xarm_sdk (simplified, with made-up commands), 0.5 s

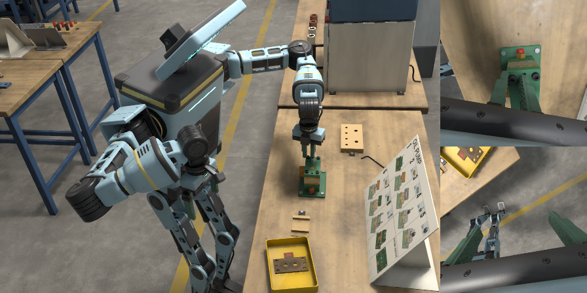R 340 -360 321, -1 0 -100, 0 -100 0, 110. L 425 197 113, 0 0 -100, 100 3 0, 19. Base. Camera 956 -1090 1196, -48 65 -59, 85 52 -11
right.set_servo_cartesian([339.9, -359.9, 320.6, -180.0, 0.3, 0.0])
right.set_gripper_position(850)
left.set_servo_cartesian([424.7, 196.9, 113.0, -179.8, 0.0, 91.7])
left.set_gripper_position(148)
base.move(0.0, 0.0, 0.0)

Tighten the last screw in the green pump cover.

right.set_servo_cartesian([339.9, -359.8, 320.6, -179.9, 0.3, 0.0])
left.set_servo_cartesian([424.5, 197.0, 112.8, -179.9, -0.2, 87.7])
left.set_gripper_position(18)
